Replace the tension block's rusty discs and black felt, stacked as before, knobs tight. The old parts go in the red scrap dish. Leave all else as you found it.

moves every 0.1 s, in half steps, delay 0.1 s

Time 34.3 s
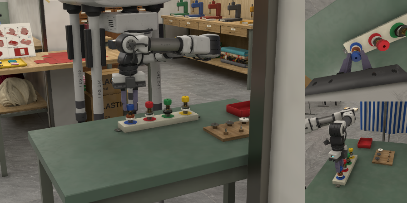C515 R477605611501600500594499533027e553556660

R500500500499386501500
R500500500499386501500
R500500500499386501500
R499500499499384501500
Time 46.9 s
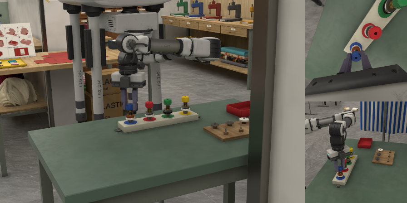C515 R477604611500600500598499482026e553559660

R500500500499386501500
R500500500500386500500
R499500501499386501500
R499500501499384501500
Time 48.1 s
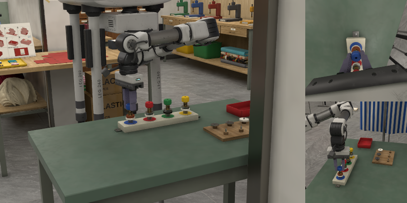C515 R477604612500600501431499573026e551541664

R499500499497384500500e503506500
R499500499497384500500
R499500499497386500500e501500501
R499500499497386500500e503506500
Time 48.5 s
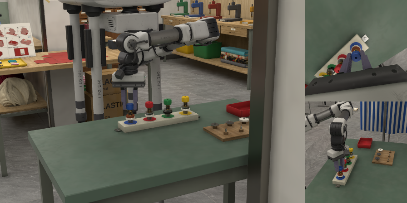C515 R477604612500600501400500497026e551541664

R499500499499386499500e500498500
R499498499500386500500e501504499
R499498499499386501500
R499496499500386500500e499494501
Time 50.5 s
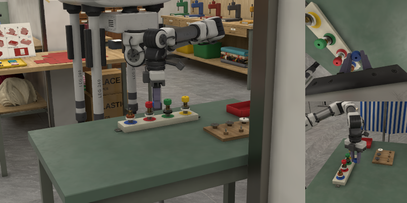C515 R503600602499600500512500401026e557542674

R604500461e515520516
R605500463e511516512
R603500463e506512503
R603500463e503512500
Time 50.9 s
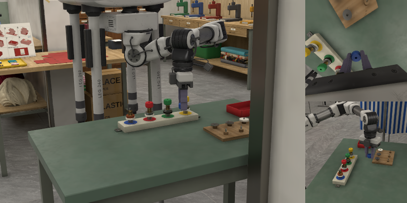C515 R526600594499600500512500401026e561545678

R603508463e502516493
R601520464
R594542465
R581558469
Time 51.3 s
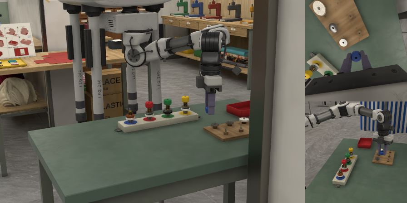C515 R547603586499600500512500401026e561549676

R554552479
R526532489
R509514495
R503506497499500499500
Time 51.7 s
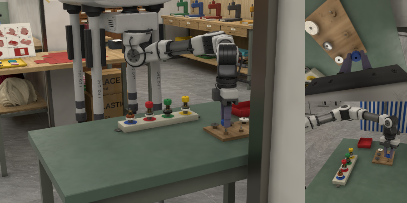C515 R557612583499600500512500401026e561555673

R501502499
hold
hold
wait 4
R499504501
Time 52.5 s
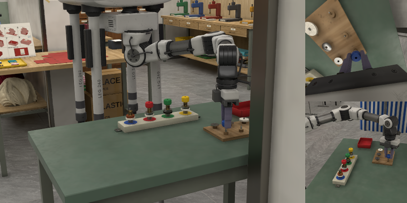C515 R558612582500600500512500401026e561555673

R500508503
R501512501
R500514500
R500514500
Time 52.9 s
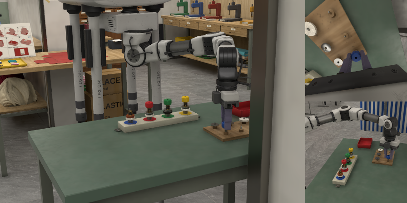C515 R558614583500600500512500401026e561556674

R500512500
R500510500
R500506500500500500511
hold
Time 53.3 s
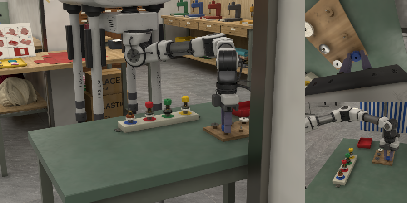C515 R558617583500600500512500401026e561557674

R500500500
hold
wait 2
R500490500500502500500
R497478500500504500500
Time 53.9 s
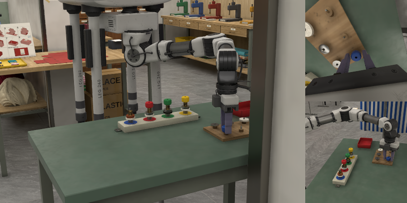C515 R558617583500600500511500401037e561557674

R493456501500506500500
R483438505500508500489
R459432515500510500500
R434442524500510500500
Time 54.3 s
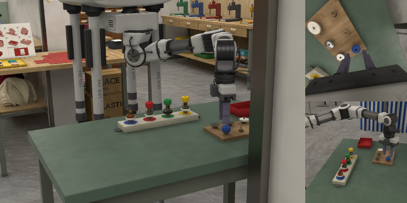C515 R555606584500600499507499400037e561553674

R414464532500510500500
R403486535500510500500
R397498537501510501500
R397500537501510501500
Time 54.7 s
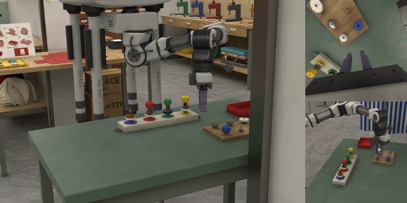C515 R536600590500600499499499400026e561547678

R399500536501510501500e496494496
R399500536501510501500e493496490
R396502536500510500500e490494484
R396502536500510500500
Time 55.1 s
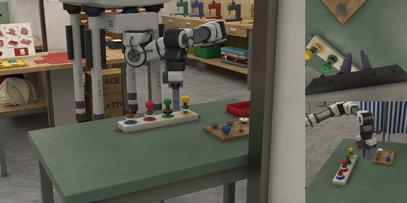C515 R515600598500600500492500400026e560545677

R399500536501510501500
R399500536501510501500
R399500536500510500500
R403500535500510500500
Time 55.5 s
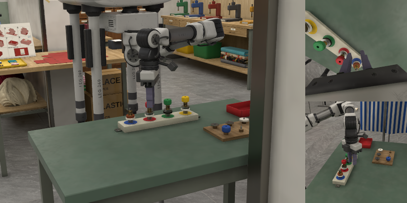C515 R493600606500600500484500401026e557543672

R422502528501510501500
R443508521501510501500
R469526511501510501500
R487542504500510500500
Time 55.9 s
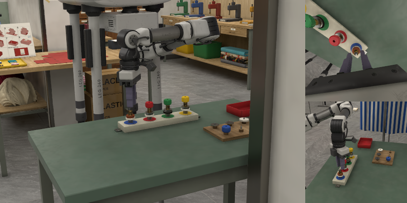C515 R478601611500600500477500403026e551540665

R497540500500508500500e506530492
R500526500499506501500e506522497
R501514501
R503508500
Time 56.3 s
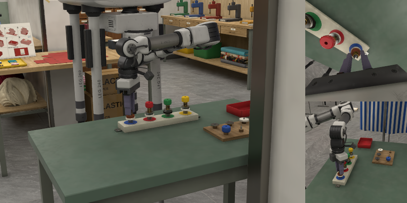C515 R477608611500600500472500404026e552545663

hold
hold
R500500500500500500483
hold
hold
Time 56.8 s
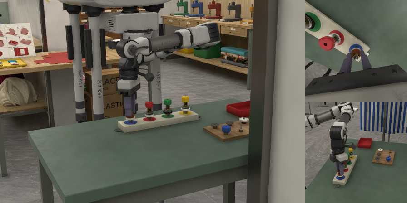C515 R477609611500600499472499404026e552545664

hold
hold
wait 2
R499498501500500500494
hold
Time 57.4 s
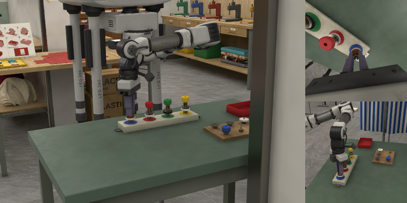C515 R477609611500600499472499404015e552545663

R500500500
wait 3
R500490500
R500476500
R500460500
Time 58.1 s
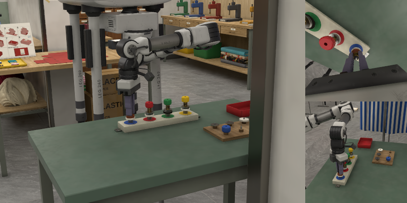C515 R477608611500600499472499404015e552545664

R503452500
R517464495
R537484489
R565496484
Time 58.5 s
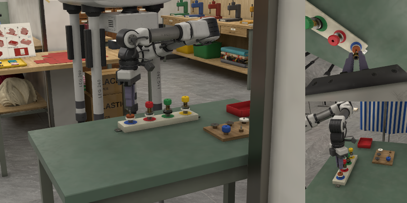C515 R479600611500600499472499404015e552541665

R588500479
R601500475
R605500474
R608500474e526520536
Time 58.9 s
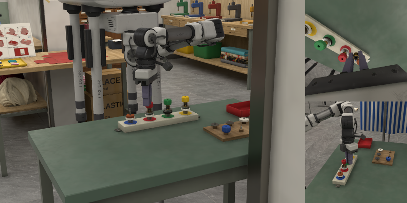C515 R495599607499600500472499404015e558543674

R608500474
R608500474
R608500474
R605500474
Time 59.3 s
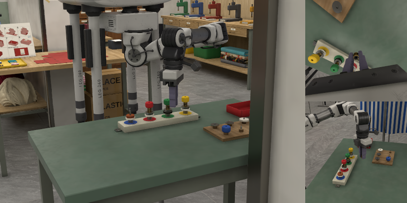C515 R518599602499600500472499404015e563547681

R605500474
R607500473500500497500
R607500473
R605504474
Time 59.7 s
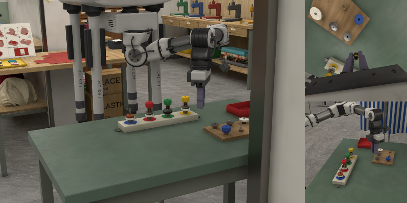C515 R541599596499600500472500404015e564549683

R605514474
R598534475
R584552478
R555546486
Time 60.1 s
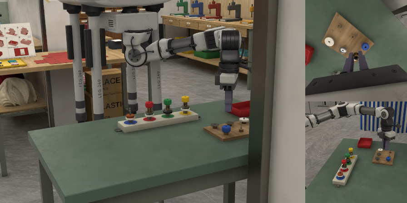C515 R563603591499600500472500404015e564552681

R528530492
R510514496
R503506497
hold
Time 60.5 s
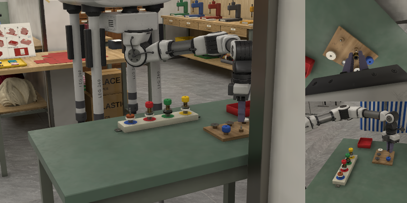C515 R571610589500600500472500404015e564556679

hold
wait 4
R500502500
hold
hold
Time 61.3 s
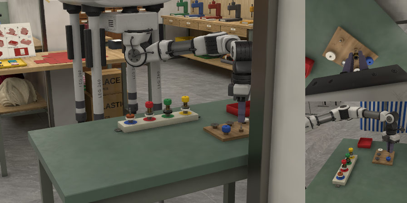C515 R571610589500600500472500404015e564557679

hold
R500504500
R501510499
R503514500
R501516501
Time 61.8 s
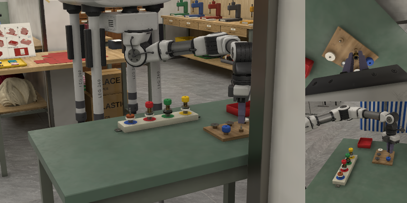C515 R571611588500600500472500404015e564557679

R500516500
R500514500
R500512500
R500512500
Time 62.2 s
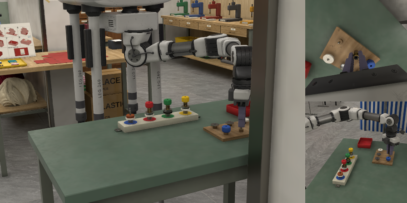C515 R572615588500600500472500404015e564559679

R500510500
R500506500500500500510
R500502500
hold
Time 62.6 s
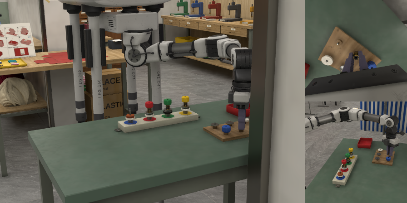C515 R572617589500600500472500404015e565560679

hold
hold
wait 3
R500490500
R499478501
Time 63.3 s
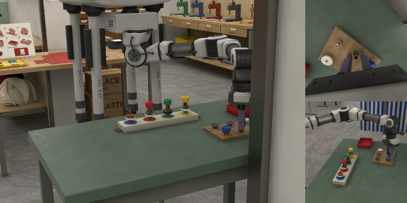C515 R572617589500600500472500404025e565560679

R493456501
R483438502500500500516
R457428510
R430432517
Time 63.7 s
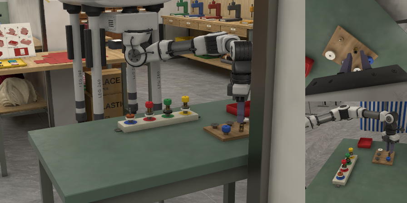C515 R570608589500600500472500404025e564555679

R409452524e501476516
R400474526
R395490526
R395496526
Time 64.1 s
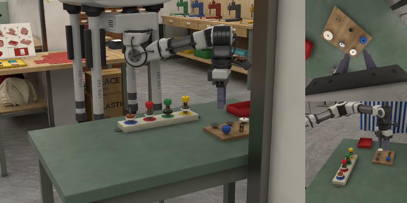C515 R552598593501600499472500404041e564549683

R395500526
R395502526
R393502525
R393500525
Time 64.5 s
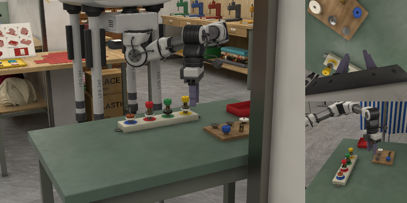C515 R530597599501600499472500404041e563547683

R395500526
R395500526
R395500526e480494464
R395500526
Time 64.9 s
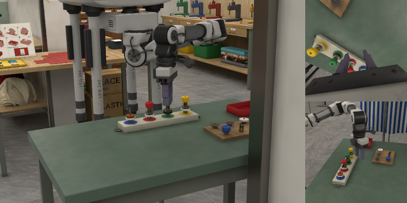C515 R508597604501600499472500404041e560543678

R396502525
R400504523
R418516521
R440530516
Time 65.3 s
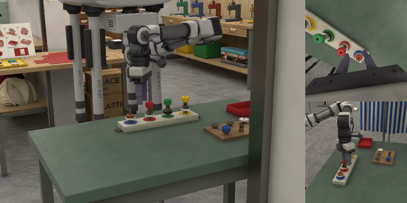C515 R486597609501600500472500404041e554541669

R467550506500500503500
R489562503
R499550501
R500528500
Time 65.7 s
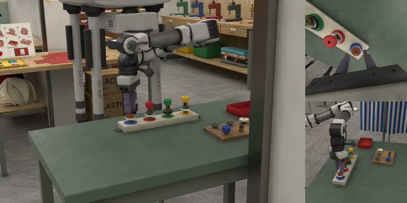C515 R477607611500600500472500404041e551544664

R500514500
R500508500
hold
hold
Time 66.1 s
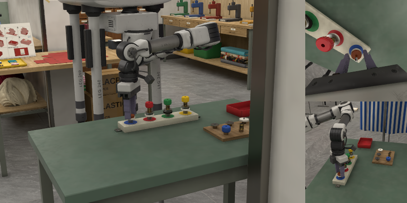C515 R477611612500600500472500404041e552546663

R500500500500500500480
hold
hold
hold
hold
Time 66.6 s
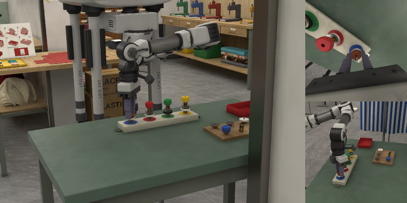C515 R477611612500600500472500404029e552546663

hold
hold
R501500499500500500490
hold
hold
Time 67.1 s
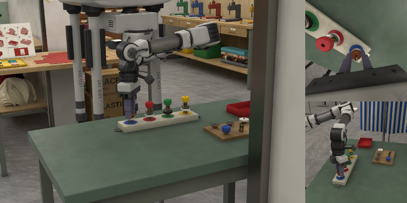C515 R477611612500600500472500404029e552546663

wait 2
R500494497
R501482499
R501460499
R501434499
R508438503e501478513
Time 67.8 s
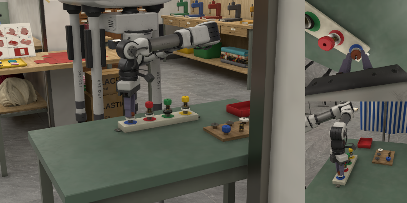C515 R477608612499600500472500404029e552544664

R520450506
R542470515
R562488524
R579498530
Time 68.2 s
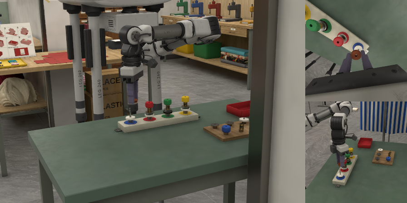C515 R482597613500600500472500404029e554540669

R588500534
R594500535e544520583
R593500536e538520583
R591500534e531518581
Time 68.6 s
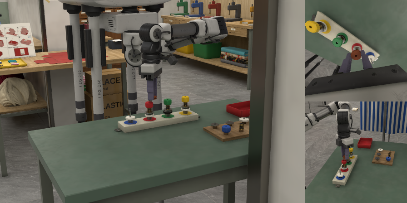C515 R500597620499600500472500404029e563543685

R591500534e527520580
R593500533
R593500533
R591500534
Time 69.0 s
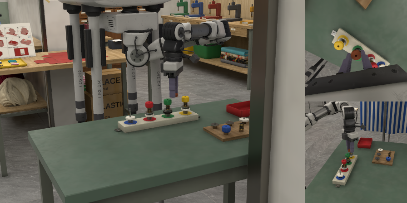C515 R519597627499600500472500404029e569547703

R591500534
R593500533
R593500533
R591500534
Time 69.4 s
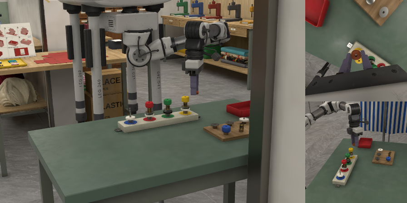C515 R539597635499600500472500404029e571551719

R591500534e497516552
R591504534e498522547
R593512533e492500547
R593530533e489490546
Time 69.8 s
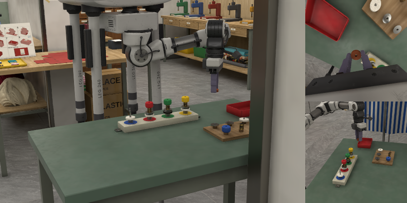C515 R558597642499600500472499404029e570555731

R590548533500500497500
R581560530
R567560524
R544544516
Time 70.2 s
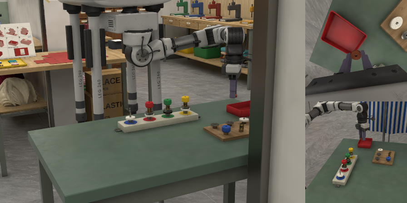C515 R577606649500600500472500404029e569556739

R520522509
R507510504
R504504502
hold
